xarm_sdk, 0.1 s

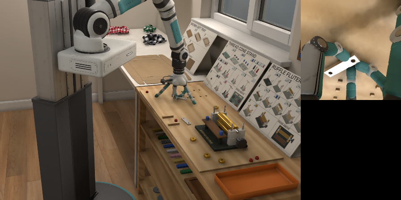R 282 491 8, 0 0 -100, -1 100 0, 17, tips 0 -17 131, 107 -35 134, 9 14 132, -9 13 132, -108 -35 133. Base. Camera 838 -1255 792, -35 85 -40, 92 39 3
arm.set_servo_cartesian([282.3, 490.8, 8.2, 179.7, -0.2, -179.4])
arm.set_gripper_position(91)
arm.move_thumb(0.0, -17.0, 131.5)
arm.move_index(107.4, -34.8, 134.0)
arm.move_middle(8.8, 13.7, 131.6)
arm.move_ring(-9.0, 13.4, 132.0)
arm.move_little(-108.5, -34.9, 133.3)
base.move(0.0, 0.0, 0.0)

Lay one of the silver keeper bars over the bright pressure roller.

arm.set_servo_cartesian([283.8, 489.1, 28.2, 179.7, 0.0, -179.4])
arm.set_gripper_position(13)
arm.move_thumb(0.0, -12.7, 129.1)
arm.move_index(101.7, -33.4, 138.9)
arm.move_middle(7.1, 9.9, 129.0)
arm.move_ring(-7.1, 9.4, 129.2)
arm.move_little(-101.1, -32.8, 139.1)
base.move(0.2, -0.1, 0.0)
